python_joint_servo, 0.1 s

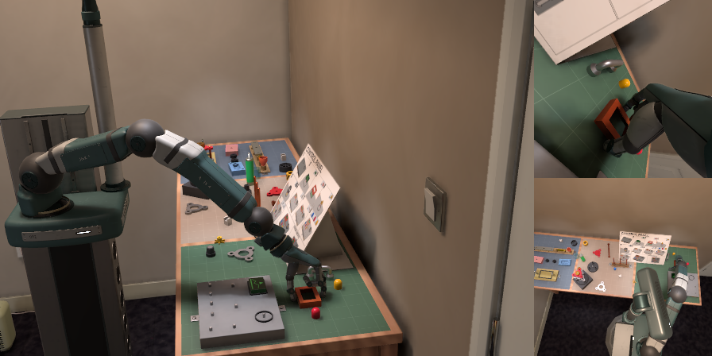R joints -69 65 68 6 -31, 328 685 16, 34 2 -94, -6 100 0, 43, tips 15 7 124, 15 86 126, 6 43 74. Torso joints 656. Base. Camera 1631 442 867, -93 10 -36, 13 99 -4
arm.servo_j([-1.204, 1.130, 1.186, 0.105, -0.540])
arm.gripper.move(0.043)
arm.move_thumb(0.015, 0.007, 0.124)
arm.move_index(0.015, 0.086, 0.126)
arm.move_middle(0.006, 0.043, 0.074)
torso.move(0.656)
base.move(0.000, 0.000, 0.000)

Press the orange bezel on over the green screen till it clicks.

arm.servo_j([-1.204, 1.129, 1.187, 0.104, -0.540])
arm.gripper.move(0.036)
arm.move_thumb(0.015, 0.013, 0.124)
arm.move_index(0.015, 0.083, 0.125)
arm.move_middle(0.006, 0.044, 0.073)
